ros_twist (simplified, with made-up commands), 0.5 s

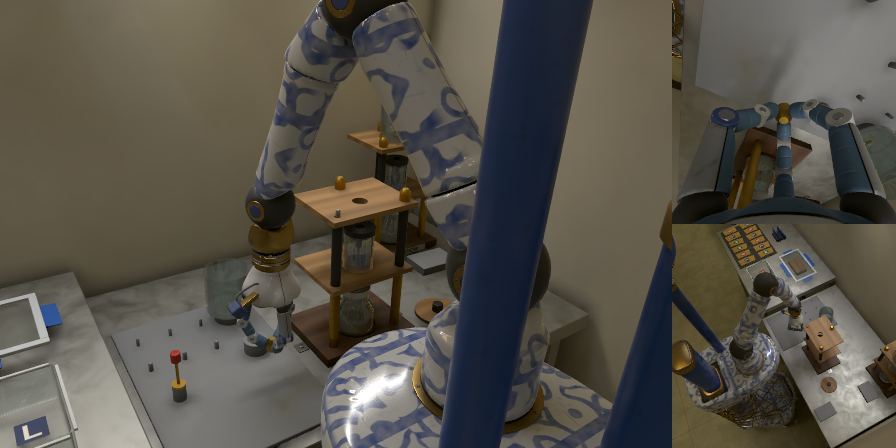R 397 111 83, 1 0 -100, 100 -3 1, 13, tips 0 -15 144, 13 7 144, -12 7 144. Base. Camera -299 462 676, 75 -51 -43, -55 -84 3

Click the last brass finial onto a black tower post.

twist: {linear: {x: 0.002, y: -0.043, z: 0.240}, angular: {x: 0.00, y: 0.00, z: 0.00}}
gripper: {position: 0.000}
thumb: {thumb_x: 0.000, thumb_y: 0.000, thumb_z: 0.000}
index: {index_x: 0.000, index_y: 0.000, index_z: 0.000}
middle: {middle_x: 0.000, middle_y: 0.000, middle_z: 0.000}
cmd_vel: {linear: {x: 0.000, y: 0.000}, angular: {z: 0.000}}
